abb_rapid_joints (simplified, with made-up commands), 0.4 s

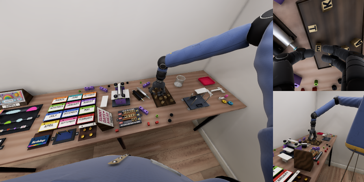R joints 105 20 -130 102 -53 7 -106, 741 -79 55, 0 0 -100, 10 -100 0, 18, tips 0 -22 159, 15 19 160, -15 19 160. Torso joints 807. Base. Camera 136 9 754, 66 12 -75, 18 -98 0
MoveAbsJ [105.2,19.6,-130.1,102.2,-53.4,7.1,-105.8], v10, fine, tool0;
g_MoveTo 18.4;
Set_thumb [0.0,-21.6,158.7];
Set_index [15.2,19.3,160.2];
Set_middle [-15.2,19.2,160.0];
Set_torso [807.0];
Set_base [0.0,0.0,0.0];

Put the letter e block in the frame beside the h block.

MoveAbsJ [101.6,20.6,-127.2,101.3,-56.1,3.9,-107.1], v60, fine, tool0;
g_MoveTo 18.5;
Set_thumb [0.0,-21.5,158.7];
Set_index [15.2,19.4,160.2];
Set_middle [-15.2,19.4,160.0];
Set_torso [807.9];
